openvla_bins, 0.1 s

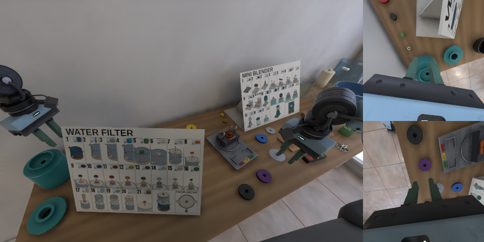R 351 116 472, 0 73 69, -46 -61 64, 27. L -416 59 471, 12 75 65, -19 66 -72, 28. Base. Head -12 43. Camera 562, 0 -73 -69

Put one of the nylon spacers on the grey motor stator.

128 128 128 128 128 128 63 129 133 140 129 110 109 64 128 128 128 128 128
